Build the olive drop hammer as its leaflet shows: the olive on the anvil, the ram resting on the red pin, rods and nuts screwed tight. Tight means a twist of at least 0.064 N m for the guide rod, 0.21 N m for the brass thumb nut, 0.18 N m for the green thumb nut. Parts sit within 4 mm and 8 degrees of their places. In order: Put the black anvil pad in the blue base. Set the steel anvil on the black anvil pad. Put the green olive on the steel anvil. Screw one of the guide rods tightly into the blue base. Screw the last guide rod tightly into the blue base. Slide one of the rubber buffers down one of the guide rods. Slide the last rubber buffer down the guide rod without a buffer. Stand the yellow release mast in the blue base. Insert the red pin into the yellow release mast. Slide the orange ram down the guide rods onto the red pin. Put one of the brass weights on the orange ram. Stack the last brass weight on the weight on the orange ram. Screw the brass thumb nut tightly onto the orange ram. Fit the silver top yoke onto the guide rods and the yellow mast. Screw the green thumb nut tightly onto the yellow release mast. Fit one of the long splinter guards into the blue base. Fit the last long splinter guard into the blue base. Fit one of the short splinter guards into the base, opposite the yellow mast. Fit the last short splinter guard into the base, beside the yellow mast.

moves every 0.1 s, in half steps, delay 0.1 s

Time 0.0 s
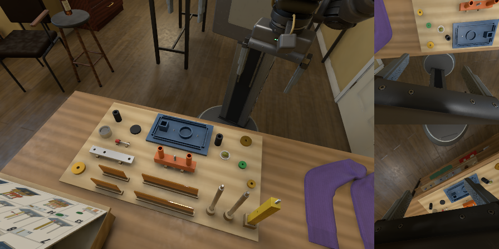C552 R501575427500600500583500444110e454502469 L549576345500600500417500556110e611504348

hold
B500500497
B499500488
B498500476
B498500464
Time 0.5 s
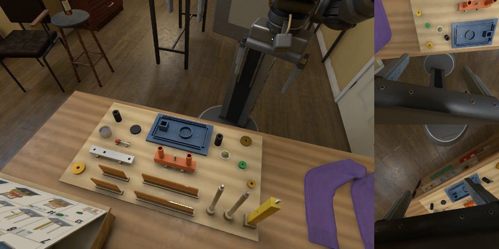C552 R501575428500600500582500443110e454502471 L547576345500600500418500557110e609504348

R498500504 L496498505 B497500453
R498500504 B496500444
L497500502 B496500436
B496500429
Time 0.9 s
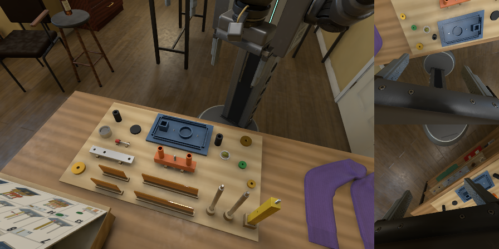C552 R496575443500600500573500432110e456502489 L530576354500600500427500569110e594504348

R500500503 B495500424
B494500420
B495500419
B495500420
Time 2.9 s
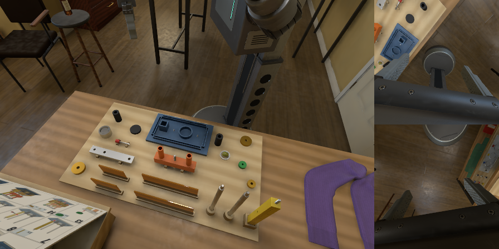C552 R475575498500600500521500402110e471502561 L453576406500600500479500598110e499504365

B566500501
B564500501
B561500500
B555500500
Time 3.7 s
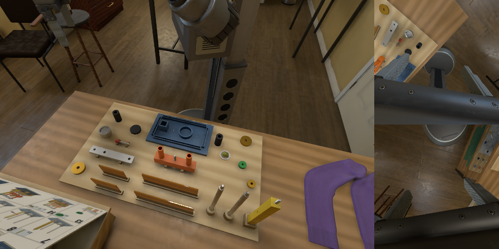C552 R433575488500600500521500402110e430502552 L410577396501600500479500598110e458504356

B502500504
B499500512
R504498499 B500500522
B500500531
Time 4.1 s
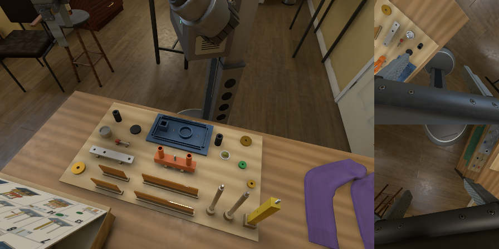C552 R433574486500600499524500403110e426502549 L413576393500600500476500597110e461504354

B500500540
B500500549
R503498498 B500500556
L504498499 B500500563
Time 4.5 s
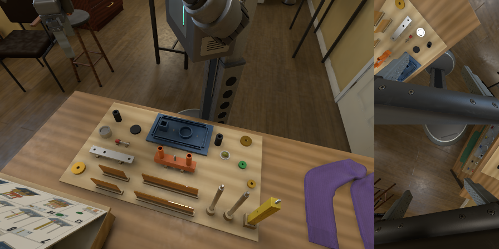C552 R430575472500600500537500407110e415502534 L423576378500600500463500593110e476504346

L503500498 B499500570
B500500575
R500500497 B500500577
B500500581
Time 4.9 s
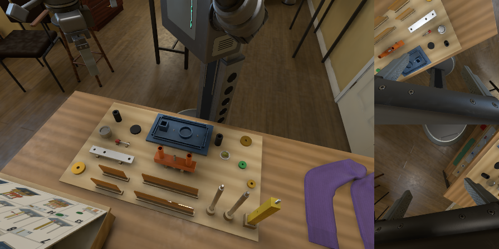C552 R430575451500600500556500417110e402502509 L443576358500600500444500583110e502504338

B500500584
B500500583
B500500584
B500500583
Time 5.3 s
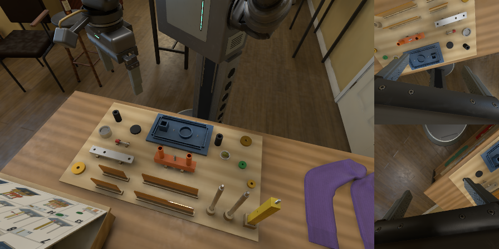C552 R434575431500600500573500431110e395502485 L467576342500600500427500569110e525504336

B501500580
B501500576
B500500573
B500500567
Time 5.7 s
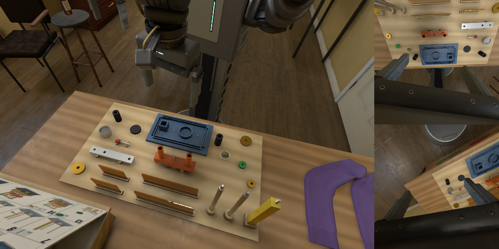C552 R444575408500600500588500452110e394502447 L499576331500600500412500548110e561504341

B500500561
R500500503 B500500553
B500500546
B500500537
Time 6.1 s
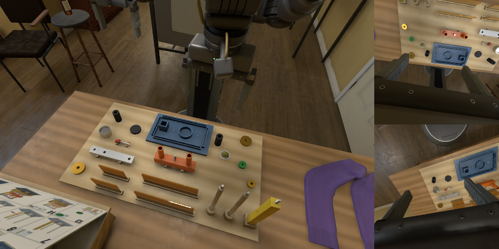C552 R454575396500600500594500467110e398502425 L521576329500600500406500533110e580504348

L497500500 B500500527
B500500518
R497500502 B500500509
R497500502 L497498502
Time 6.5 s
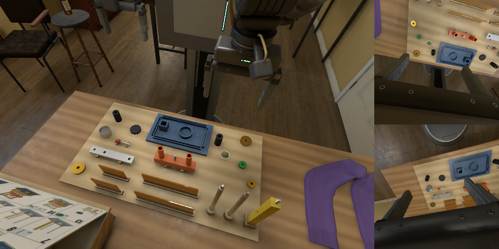C552 R458575392500600500596500473110e400502418 L529576328500600500404500527110e586504351

hold
hold
L500500500
hold
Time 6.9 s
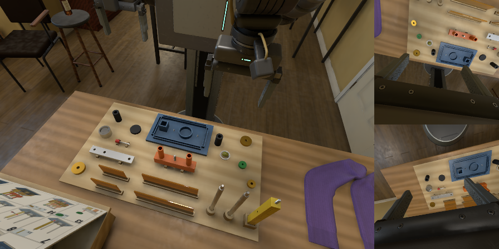C552 R458575392500600500596500473110e400502418 L528576329500600500404500527110e586504351

hold
hold
R499522491500508500460e503498498
R497548482500516500460e508496494
R495582469500526500460e509512474
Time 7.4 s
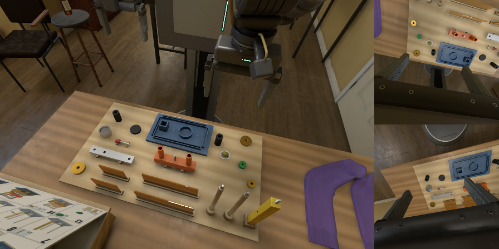C552 R457577391500600500595500469107e400502418 L528576329500600500404500527110e586504351

R494602460500532500462e504540446
R492618454500538500500e502566426
R491624452500538500500e499578422
R491626452499540498500e500588427
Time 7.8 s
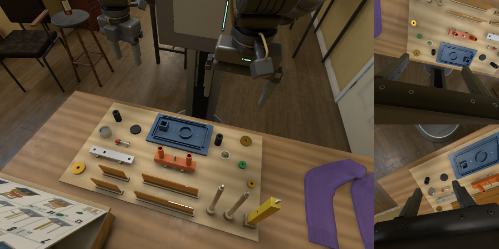C552 R456598383500600501586500449062e401512405 L528576329500600500404500527110e586504351

R491626452497540500500e503592432
R491626452498540501500e505594438
R491626452498540501500e505596445
R492622454498540501500e506598452
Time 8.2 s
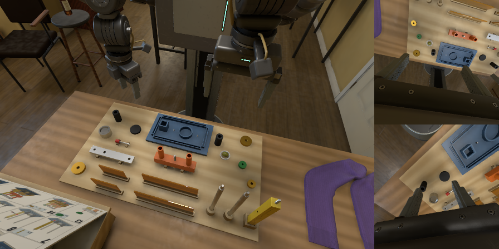C552 R454623374500600501569501428062e402531392 L528576329500600500404500527110e586504351

R492612457497536500500e508590463
R493590466497528500500e504574475
R496564476497520500500e501562484
R498532487500512500500e495538493
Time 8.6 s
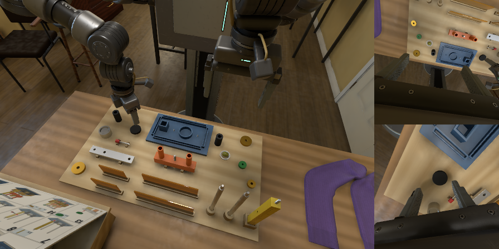C552 R453642367500600500553500415062e403543387 L528576328500600500404500527110e586504351

R499512496
hold
hold
hold
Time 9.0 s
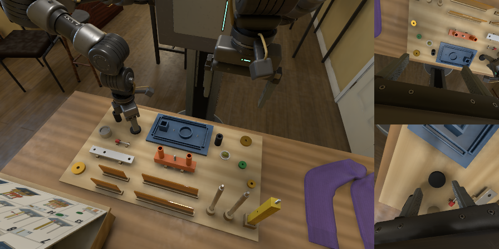C552 R452646365500600501548501413062e403548386 L528576329500600500404500527110e586504351

R502520499
R503542500
R503558500
R500552500
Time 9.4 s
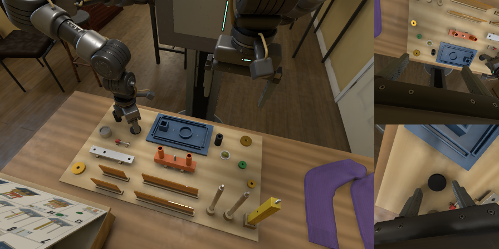C552 R453653365500600501548501413062e404554385 L528576329500600500404500527110e586504351

R500534500
hold
hold
hold
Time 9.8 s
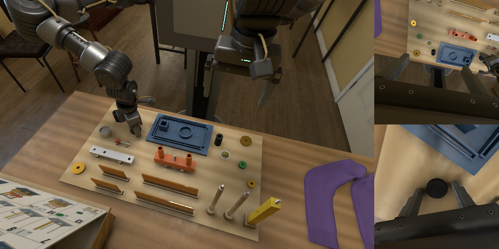C552 R453657365500600501548501413062e404557384 L528576329500600500404500527110e586504351

R500500500
R500500500500500500476
hold
hold
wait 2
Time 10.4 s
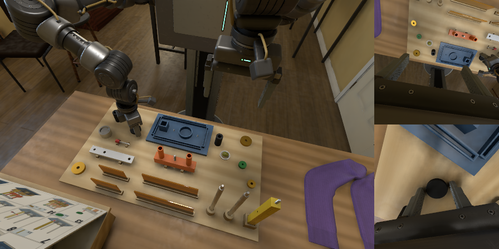C552 R453657365500600501548500413043e404557384 L528576329500600500404500527110e586504351

hold
hold
hold
R500476500
R500454500
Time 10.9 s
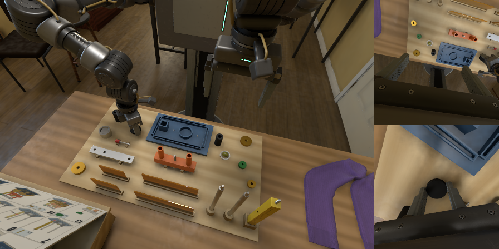C552 R453656365500600501549501413041e404556384 L528576329500600500404500527110e586504351

R500442500
R500448503500500500500
R500466500
hold
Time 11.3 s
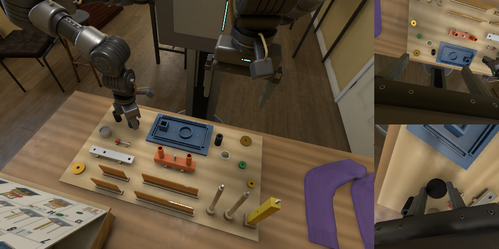C552 R453646365500600500549500413041e403549386 L528576329500600500404500527110e586504351

hold
hold
hold
R523486498500504500500
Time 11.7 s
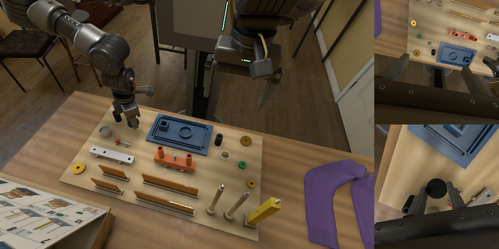C552 R453646365500600500549500413041e403549386 L528576329500600500404500527110e586504351

R551474496500508500500
R588464490500512500500
R616464487500516500500e596470452
R635476484500520500500
